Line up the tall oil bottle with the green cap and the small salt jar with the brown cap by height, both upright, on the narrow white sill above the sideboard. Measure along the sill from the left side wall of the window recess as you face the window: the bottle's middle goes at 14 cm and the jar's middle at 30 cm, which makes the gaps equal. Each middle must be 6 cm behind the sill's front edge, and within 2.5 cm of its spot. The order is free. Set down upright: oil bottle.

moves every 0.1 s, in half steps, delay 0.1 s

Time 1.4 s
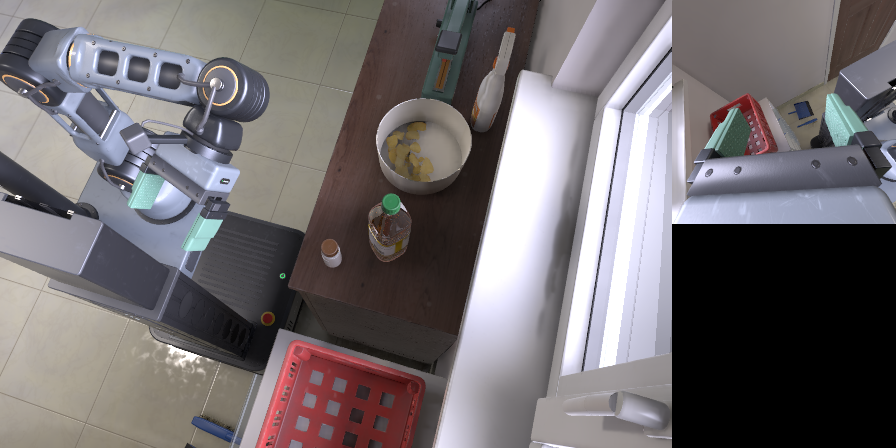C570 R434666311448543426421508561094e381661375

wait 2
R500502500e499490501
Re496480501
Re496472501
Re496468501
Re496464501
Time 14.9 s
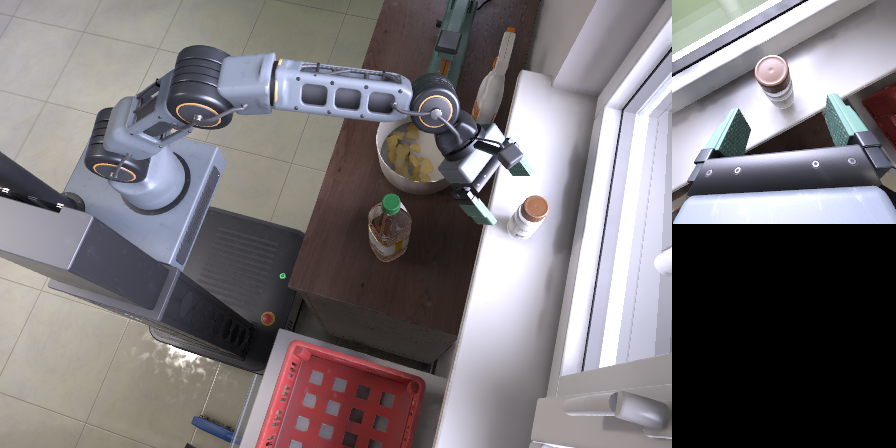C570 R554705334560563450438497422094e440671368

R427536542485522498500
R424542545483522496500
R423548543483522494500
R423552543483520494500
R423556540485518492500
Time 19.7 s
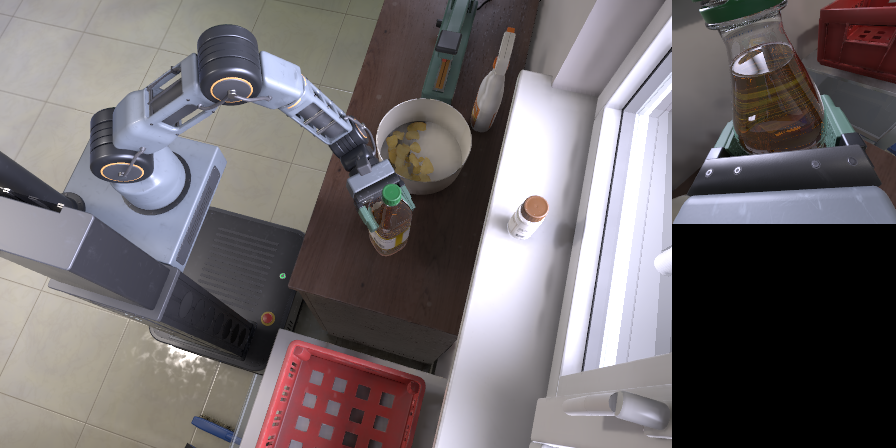C570 R512761346546518413412500453078e446679383

hold
hold
R505476506499496499500
R512454510499494499500
R520430516499492499500
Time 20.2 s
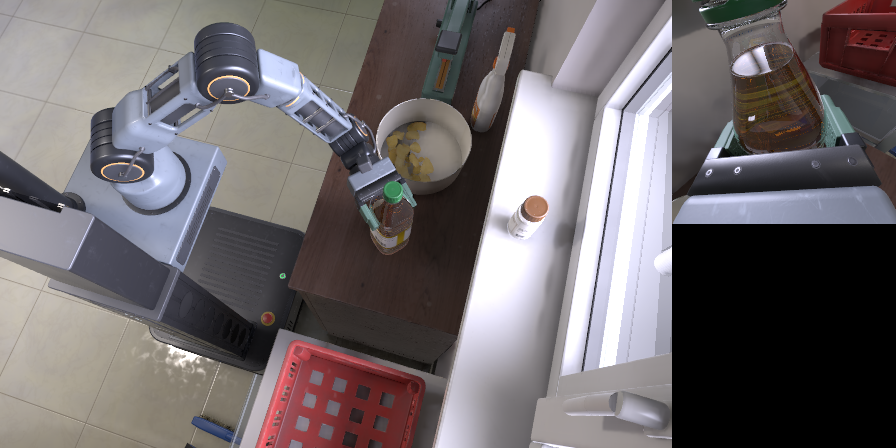C570 R513758347548517414413500451078e445678383

R526416520499488499500
R529402523499488499500
R530398524500488500500
R531396525500486500500
R531394525499486499500
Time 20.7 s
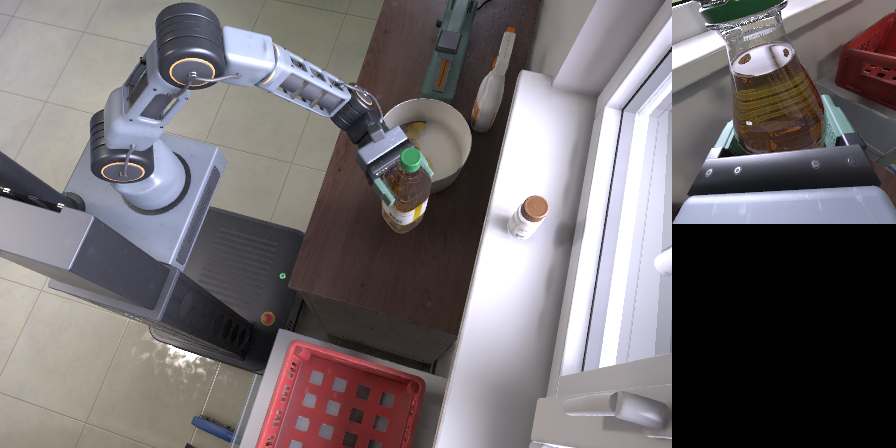C570 R521735353557518420418500442078e434666383

R531396525499486499500
R533396524499486499500
R536396524500484497500
R537396523500484497500
R540398523500482497500
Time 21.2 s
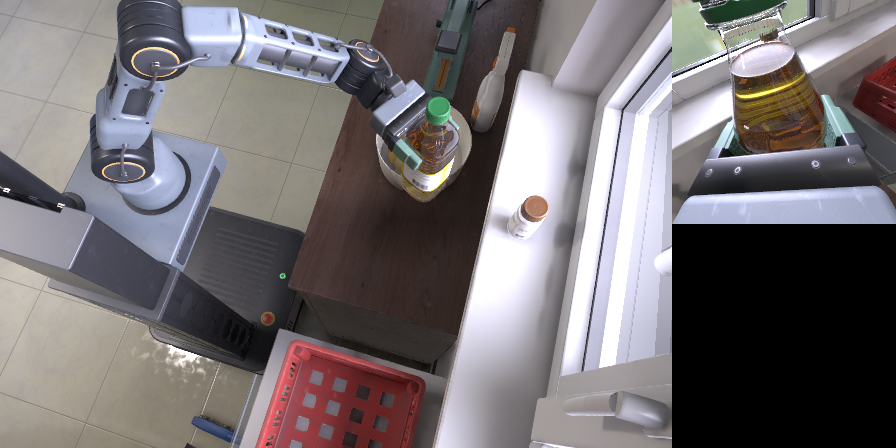C570 R531707360567518428427500431078e424658382

R547400522497482497500
R557406521499480499500
R569414519499480499500
R580428516500478500500
R590444513500476500500
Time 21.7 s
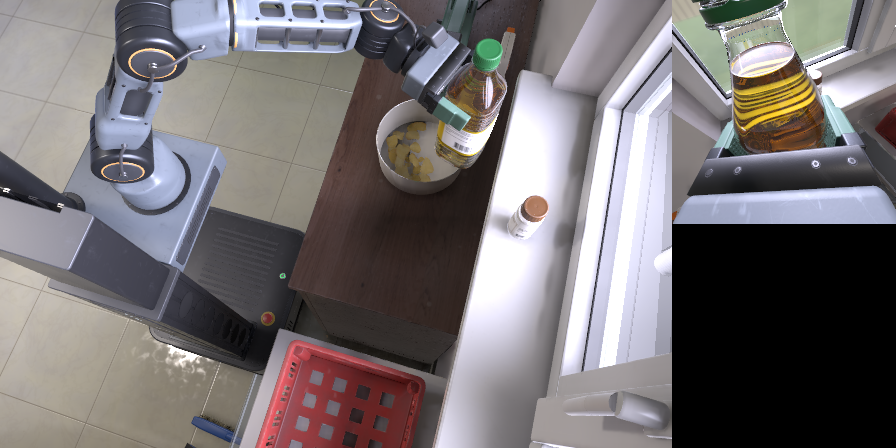C570 R547683366579518441440500420078e423658381

R600464509500476500500
R605484505499476499500
R596508499499478499500
R580524492500482497500
R553528492500488497500
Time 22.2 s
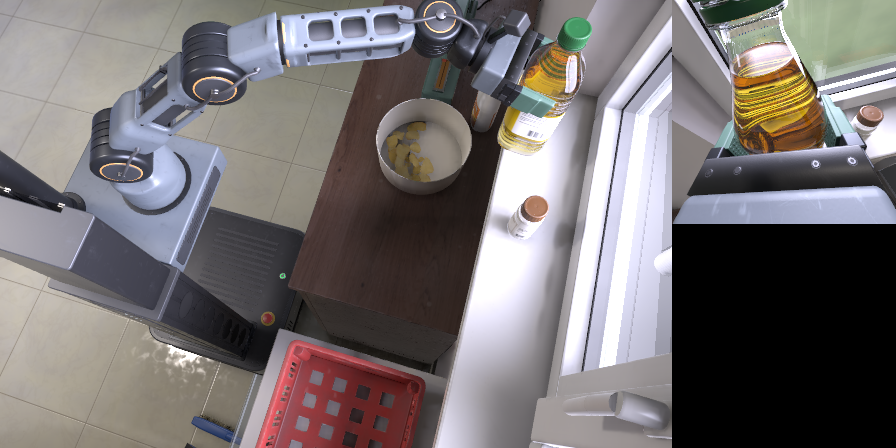C570 R573679367589518459459500409078e442673380

R530526494499494499500
R511514498
hold
hold
hold
hold
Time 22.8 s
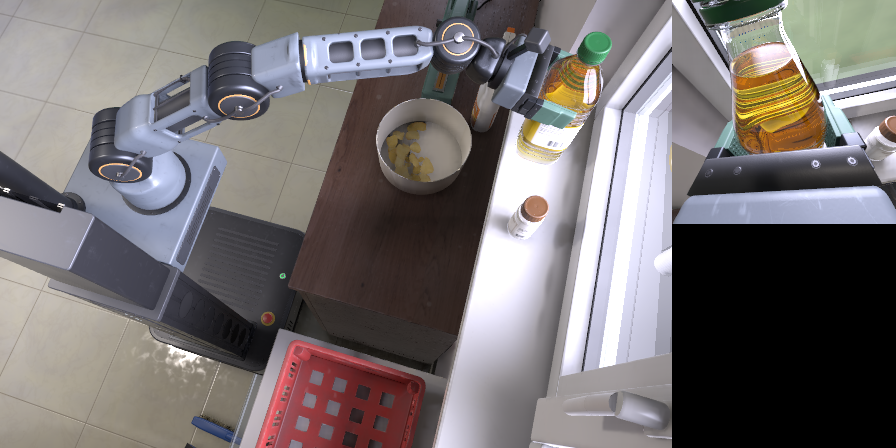C570 R579684366591517463462499407078e449683378

hold
hold
R497494500
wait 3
R500496500
R504498499
R503500497
R501502499
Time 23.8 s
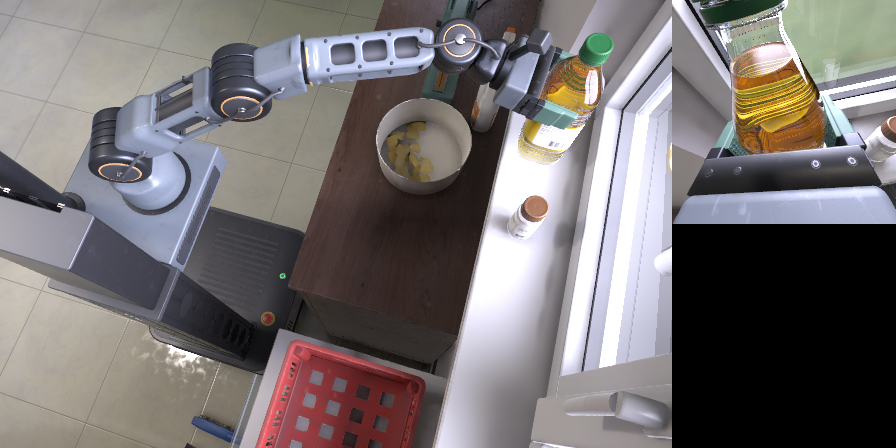C570 R580684365591518463462500407078e450684378

R497504500
R497506500
R497506500
R497506500
R497510500
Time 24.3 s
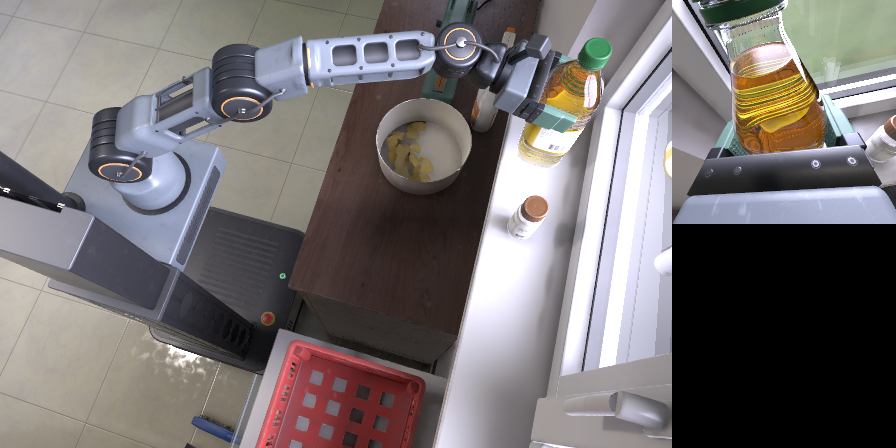C570 R580686365591517463462500407078e450684378

R500496500500500500500
hold
R499496501
hold
hold
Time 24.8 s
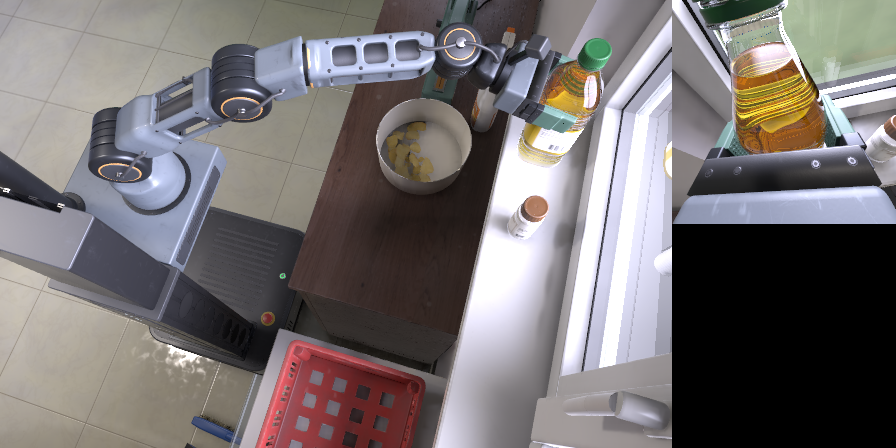C570 R580686365591517463462500407078e450684378

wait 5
R497496500500500500517
R499498501
hold
hold
R501506499
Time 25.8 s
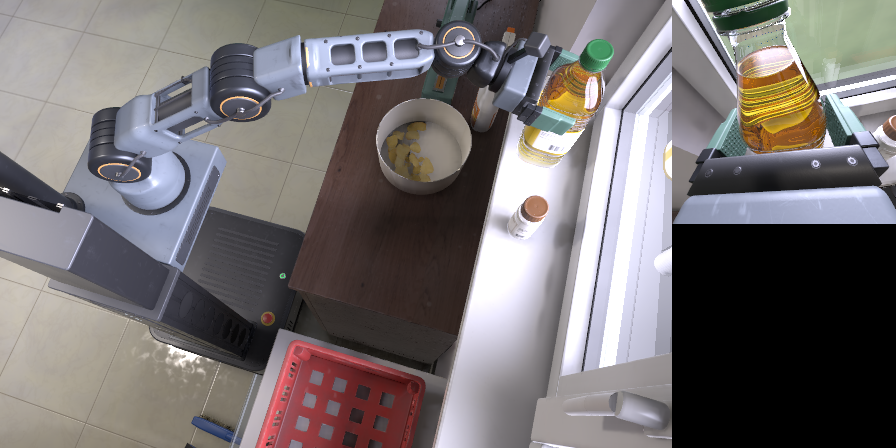C570 R580685365591517463462500407094e450684378

R496504501
R486500505
R470494514
R451492520
R435486527
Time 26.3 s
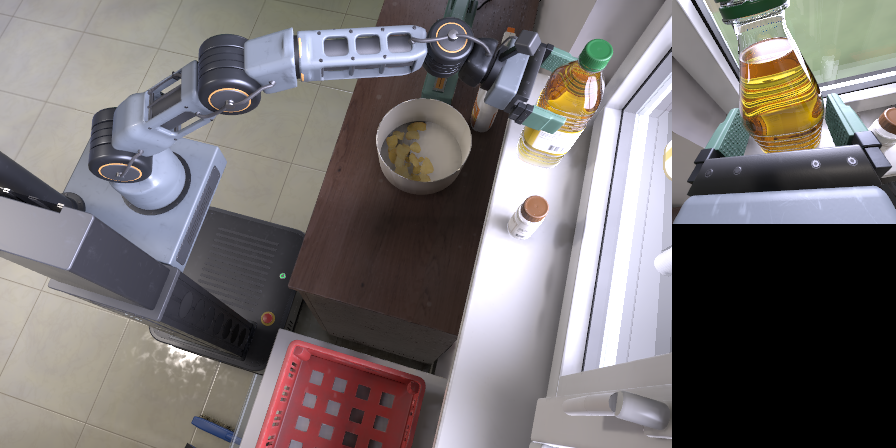C570 R576685367591517463462500407094e446679379

R424484532
R421486532
R424488532
R437490525
R455492519
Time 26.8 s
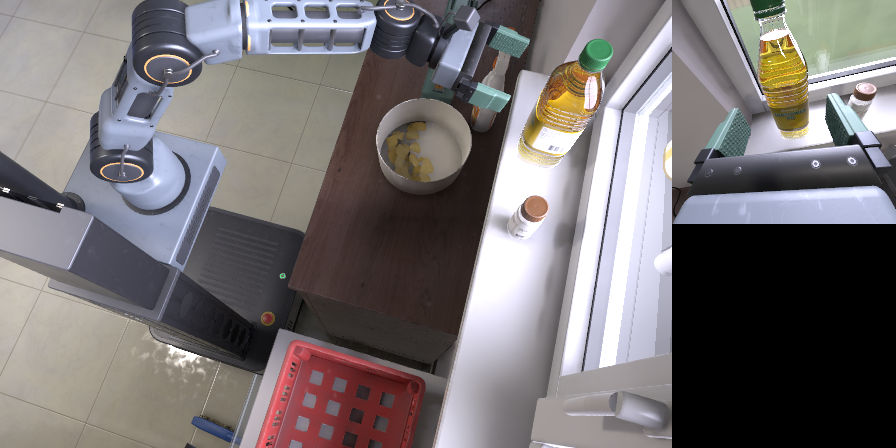C570 R555681376591517463463500407094e428661381

R474496510
hold
hold
hold
R500500500
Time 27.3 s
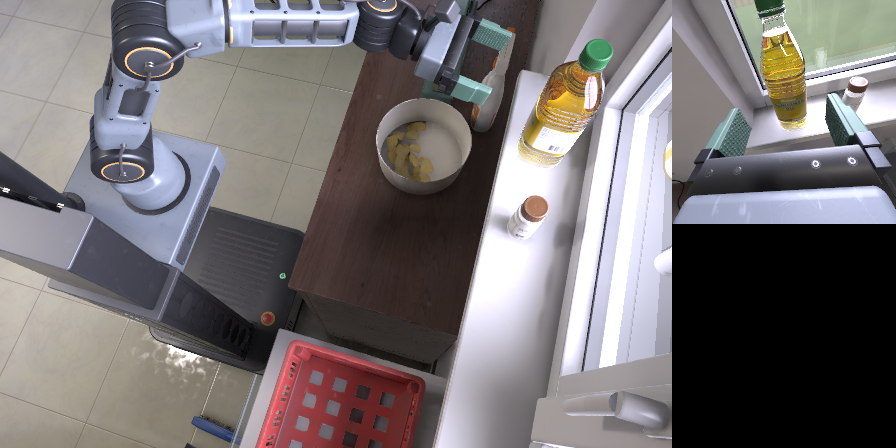C570 R551681377591517463462500407094e422657381

hold
hold
hold
hold
hold
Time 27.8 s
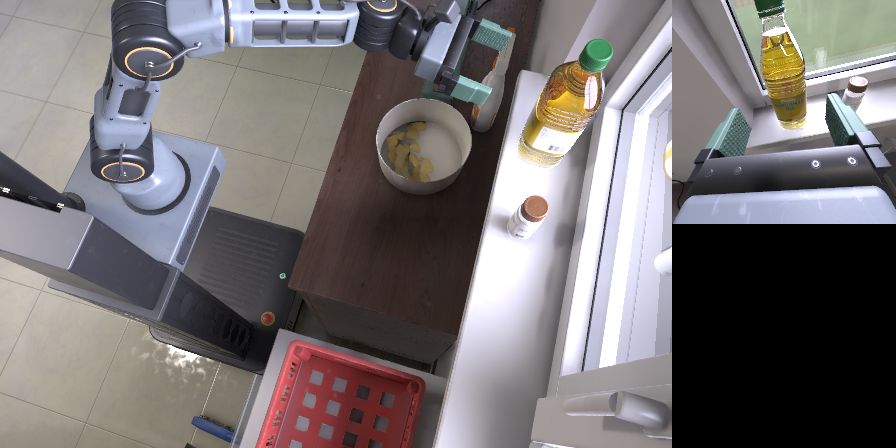C570 R550681377591517463462500407094e422657381

hold
